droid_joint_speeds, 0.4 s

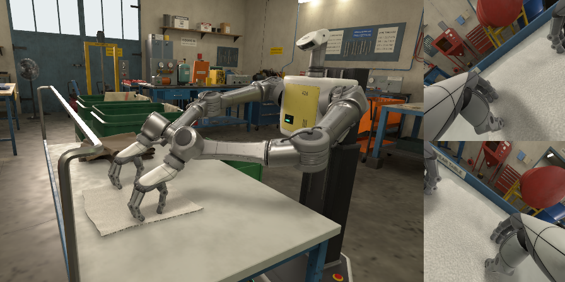R joints 82 13 -84 46 59 -49 55, 872 22 819, 3 1 -100, 99 14 4, 43, tips 14 21 134, 25 80 135, 6 80 135, -11 81 131. L joints 64 41 -63 74 41 -63 61, 840 238 818, 3 1 -100, -99 -14 -3, 43, tips 14 -21 134, 25 -80 135, 7 -80 135, -11 -81 131. Torso joints 626. Base. Camera 983 970 1236, -40 -88 -26, -91 40 4

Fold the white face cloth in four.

[-0.01, -0.03, 0.00, -0.07, 0.01, 0.03, -0.04, 0.59, 0.000, 0.000, 0.000, 0.000, 0.000, 0.000, 0.000, 0.000, 0.000, 0.000, 0.000, 0.000, 0.00, -0.01, 0.00, -0.02, 0.00, 0.01, -0.01, 0.58, 0.000, 0.000, 0.000, 0.000, 0.000, 0.000, 0.000, 0.000, 0.000, 0.000, 0.000, 0.000, -0.001, 0.000, 0.000, 0.000]
